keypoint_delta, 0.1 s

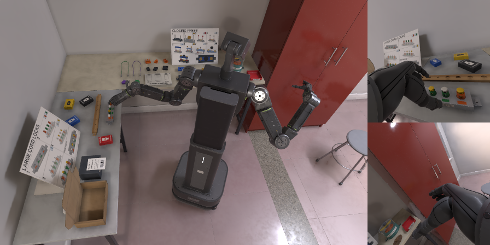R 810 983 1187, -44 32 84, 88 -1 47, 81, tips 13 -10 103, 18 89 104, 3 90 105, -11 90 102, -24 88 86. L -411 1206 1170, -47 86 19, 72 25 65, 41, tips 13 -2 105, 13 -75 105, 6 -37 62, -8 -34 56, -18 -33 50. Base. Camera 1309, 5 77 64, 100 -6 0

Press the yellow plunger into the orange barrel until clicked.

R500500500 L515492454484477536492490525t500500500i500500500m500500500r500500499l500500500
